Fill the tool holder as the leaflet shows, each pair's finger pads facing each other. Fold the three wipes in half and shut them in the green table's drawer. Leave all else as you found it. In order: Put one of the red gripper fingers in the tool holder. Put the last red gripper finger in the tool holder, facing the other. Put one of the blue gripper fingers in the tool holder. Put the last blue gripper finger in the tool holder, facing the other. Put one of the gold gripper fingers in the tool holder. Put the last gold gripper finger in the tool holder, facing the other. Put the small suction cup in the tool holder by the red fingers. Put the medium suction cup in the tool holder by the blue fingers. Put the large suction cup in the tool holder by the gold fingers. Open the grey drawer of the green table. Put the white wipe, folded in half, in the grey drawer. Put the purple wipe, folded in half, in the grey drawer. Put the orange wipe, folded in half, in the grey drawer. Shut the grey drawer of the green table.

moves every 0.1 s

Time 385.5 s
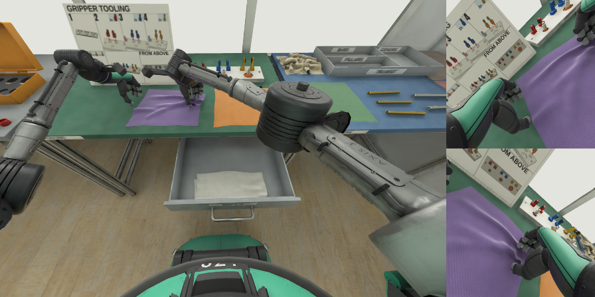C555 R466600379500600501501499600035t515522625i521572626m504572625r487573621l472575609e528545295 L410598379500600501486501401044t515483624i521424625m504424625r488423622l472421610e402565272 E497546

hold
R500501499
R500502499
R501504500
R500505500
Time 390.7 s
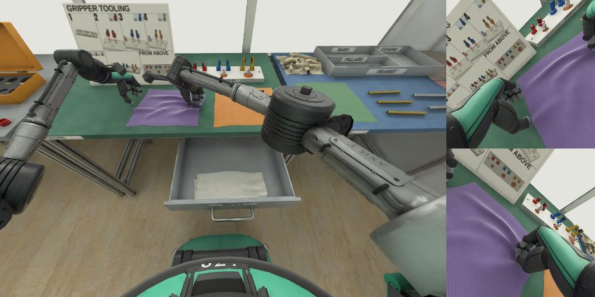C555 R466603377500600500501500600000t515544622i522554625m504554623r487552621l472554609e531547295 L410598379500600501486501401044t515483624i521424625m504424625r488423622l472421610e402565272 E497546

R501494500m500495499
R501493500t503520490i498486494r500499500l500499500
R501493499i498485494
R501494499t503521490
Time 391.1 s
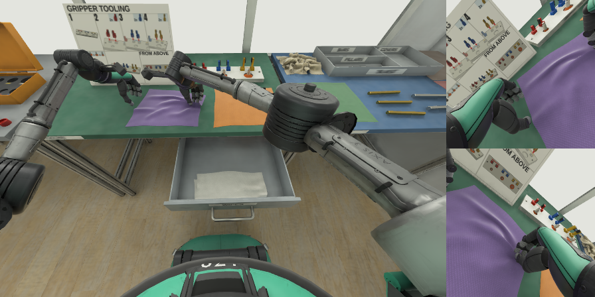C555 R466601377500600500501500600000t515544622i523554625m504554624r487550622l472552609e532546296 L410598379500600501486501401044t515483624i521424625m504424625r488423622l472421610e402565272 E497546

R501494500i497485494m501495497r500499500
R501494500l500499500
R501494499
R501495499m500494498
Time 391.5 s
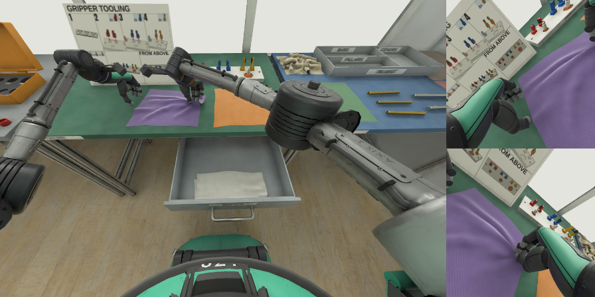C555 R467598377500600501501499600000t515544622i522554625m504554624r487550622l472551609e533545297 L410598379500600501486501401044t515483624i521424625m504424625r488423622l472421610e402565272 E497546

R500496500
R500497500
Ri498484494r500499500
Rt503521490
